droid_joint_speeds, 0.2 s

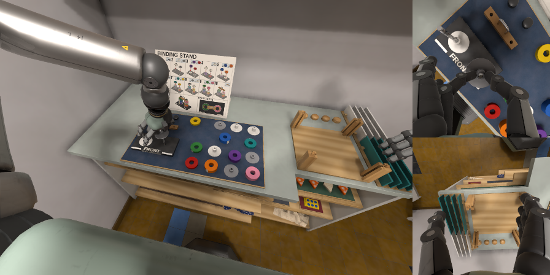R joints -20 129 12 96 -73 35 23, 472 -504 240, 0 0 -100, 0 100 0, 126, tips 0 -75 145, 23 74 147, 0 74 147, -23 74 147. L joints 126 37 -133 120 -70 -1 -59, 516 282 122, 23 25 -94, 72 -70 -1, 12, tips 0 15 145, 23 -81 144, 0 -15 146, -23 -79 145. Torso joints 673. Base. Head 12 50. Camera 129 14 595, 63 13 -77, 20 -98 0

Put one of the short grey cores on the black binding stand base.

[0.00, -0.01, 0.00, 0.01, 0.01, -0.01, 0.01, 0.00, 0.000, 0.000, 0.000, 0.000, 0.000, 0.000, 0.000, 0.000, 0.000, 0.000, 0.000, 0.000, -0.50, 0.03, 0.05, -0.10, 0.06, -0.42, 0.00, 1.00, 0.000, 0.000, 0.000, 0.000, 0.000, 0.000, 0.000, 0.000, 0.000, 0.000, 0.000, 0.000, 0.005, 0.000, 0.000, 0.00, 0.00, 0.00]
